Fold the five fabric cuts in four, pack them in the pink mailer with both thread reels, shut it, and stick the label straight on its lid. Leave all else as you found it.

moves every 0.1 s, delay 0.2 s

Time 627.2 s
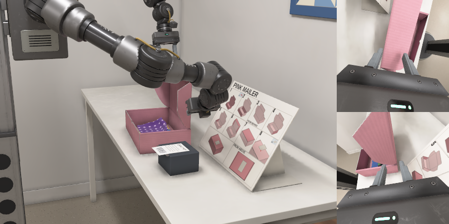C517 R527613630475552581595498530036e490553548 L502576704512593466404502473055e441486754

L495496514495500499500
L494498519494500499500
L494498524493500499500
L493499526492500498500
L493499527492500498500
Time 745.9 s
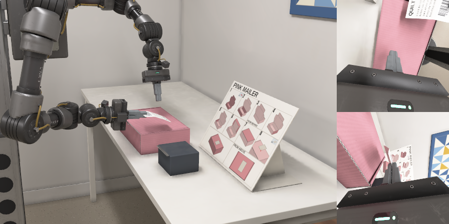C517 R481617643592510537509400504000e390603562 L493616683512595471407500463000e452515743

R495502533
R495502533
R495502531499499501500
R495502528
R496503524
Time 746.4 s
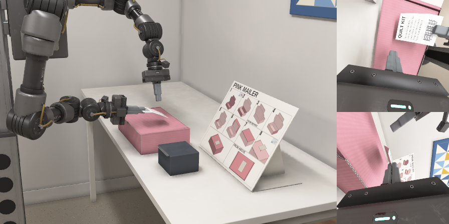C517 R478618658592511537511401504000e389604578 L493616683512595471407500463000e452515743

R497503521500500501500
R498502517
R498501513500500501500
R498501508
R499500505
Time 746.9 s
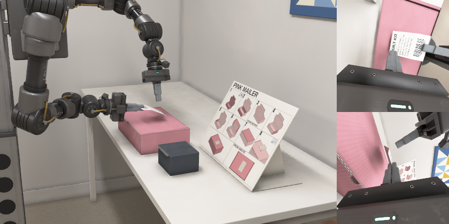C517 R477619670592513537512401505000e389604587 L493616683512595471407500463000e452515743

hold
R500500501
hold
hold
hold
hold
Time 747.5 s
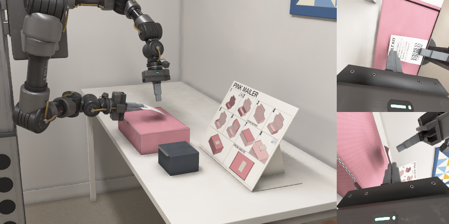C517 R477620671592513537513401505000e389604589 L493616683512595471407500463000e452515743

R500501500 L500500500501500501500
hold
R501502500499501500500 L501500499502500501500
R501502500 L501501499
R501503500500502501500 L501501498503500501500
R501503500 L501502499503500501500
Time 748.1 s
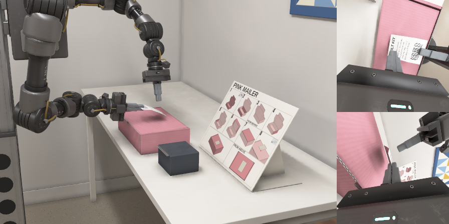C517 R477620671592514537513401505000e389603589 L493616683510596473407500463000e453515741

R501504500 L502502498504500501500
R501504499499501500500e506501501 L502503498504500502500
R501505500e509502501 L502503498504500502500
R502504500 L501504499504499502500
R501505500 L501504498504499501500
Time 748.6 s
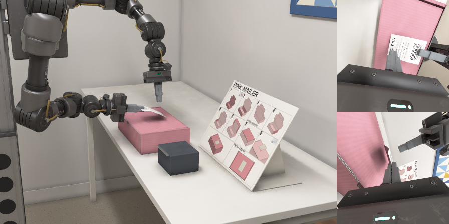C517 R477622671593514535513401505000e391604590 L494618682508598480407499463000e455514736

R501505500 L501504498504500501500
R500505500 L501504498504500501500
R500504500 L502505498504500502500
R500504500 L502505498504500502500
R500504500 L501506498504500502500
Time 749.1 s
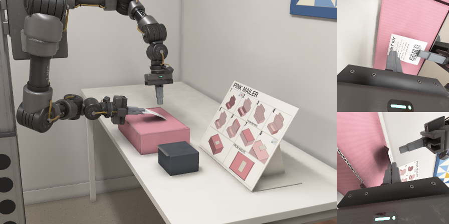C517 R478625671593515534514401506000e391604591 L494620681505599486407500462000e457515729

R499504500 L501507498504500501500
R499504500 L501508499505500501500
R498504499 L501508498505500502500
R498505499 L501509498504500502500
R499505499 L501510498504500501500
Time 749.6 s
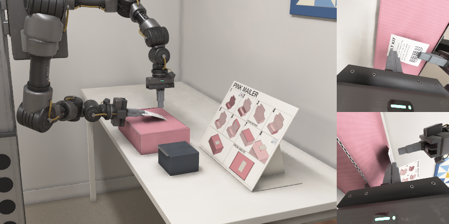C517 R477627671593515534513401505000e391604591 L495624681503600493407500462000e459517722

R499504500 L501510499504500501500
R499503500 L501508498503500501500
L501506499502500501500e500509493
R499502500 L500505499502500501500e499511496
L500504500
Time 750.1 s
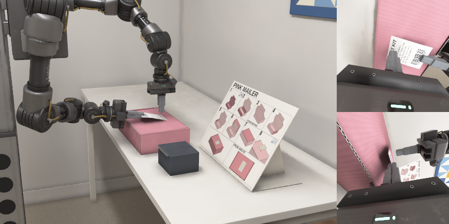C517 R477629671593515534514401505000e391604591 L496628680500600499407500462000e460521715

hold
R500500500 L501501500
L500500499
hold
hold
